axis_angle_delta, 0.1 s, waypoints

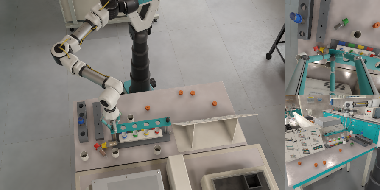R 555 -436 176, 2 -1 -100, 57 82 1, 15, tips 0 -14 198, 13 7 198, -10 6 198. Base. Camera 1296 -630 1624, -50 25 -83, 44 90 1

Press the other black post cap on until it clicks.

position: 0.0 0.0 -0.2; rotation: 0.18 0.98 0.04 0.4; gripper: 0.1; thumb: 0.0 1.7 -0.6; index: -2.5 -1.4 -1.1; middle: 2.3 -1.3 -1.1
base: 0.0 -0.1 0.0
